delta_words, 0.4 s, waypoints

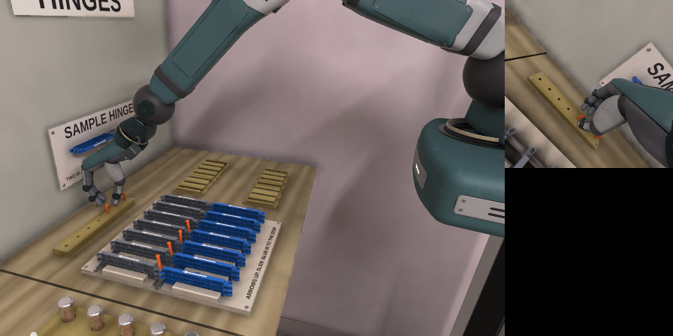R -290 363 617, 0 100 0, -99 0 14, 15, tips 15 32 124, 24 62 125, 7 62 125. Base. Camera 414, 2 41 91, 100 -4 0

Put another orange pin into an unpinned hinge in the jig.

R left 1 down 10 open 1t500501500i500500500m500500500 B500500500
